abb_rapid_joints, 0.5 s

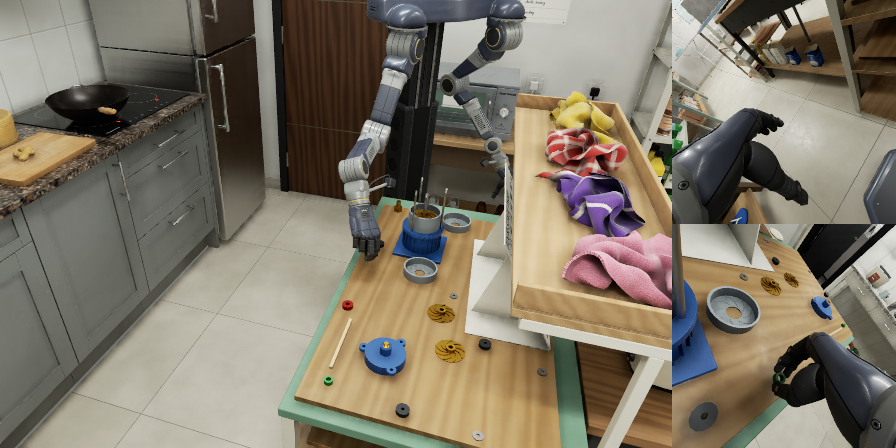R joints 62 33 -22 58 34 -59 -38, 480 -557 855, 0 0 -100, 98 -19 0, 11, tips 15 32 125, 24 57 126, 6 58 126, -10 41 60, -21 41 54. L joints 2 -40 12 80 36 -6 -27, 191 288 669, 0 0 -100, -96 -29 0, 96, tips 15 12 123, 21 -106 124, 4 -106 125, -13 -107 122, -28 -104 102. Torso joints 684. Base. Camera 1428 -1170 1655, -75 40 -53, 46 89 2
T_ROB_R: MoveAbsJ [61.7,33.4,-21.6,58.4,33.6,-59.3,-38.4], vmax, fine, tool0;
T_ROB_R: g_MoveTo 11.2;
T_ROB_R: Set_thumb [15.2,31.7,124.7];
T_ROB_R: Set_index [23.6,57.4,125.7];
T_ROB_R: Set_middle [5.7,58.4,125.6];
T_ROB_R: Set_ring [-9.7,41.1,59.7];
T_ROB_R: Set_little [-21.3,40.6,54.1];
T_ROB_L: MoveAbsJ [2.4,-39.6,12.4,80.3,36.1,-5.5,-27.1], vmax, fine, tool0;
T_ROB_L: g_MoveTo 96.0;
T_ROB_L: Set_thumb [15.0,12.0,123.1];
T_ROB_L: Set_index [21.1,-105.7,124.2];
T_ROB_L: Set_middle [4.0,-106.2,125.3];
T_ROB_L: Set_ring [-12.6,-106.9,121.5];
T_ROB_L: Set_little [-28.2,-104.4,102.2];
Set_torso [684.4];
Set_base [0.0,0.0,0.0];

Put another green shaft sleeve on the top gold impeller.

T_ROB_R: MoveAbsJ [58.7,31.0,-21.5,83.6,20.3,-76.6,-13.9], vmax, fine, tool0;
T_ROB_R: g_MoveTo 0.0;
T_ROB_R: Set_thumb [16.0,38.4,122.7];
T_ROB_R: Set_index [23.2,54.6,124.8];
T_ROB_R: Set_middle [5.6,55.8,124.5];
T_ROB_R: Set_ring [-9.8,41.3,59.6];
T_ROB_R: Set_little [-20.9,40.6,53.9];
Set_base [-0.1,-0.1,0.0];
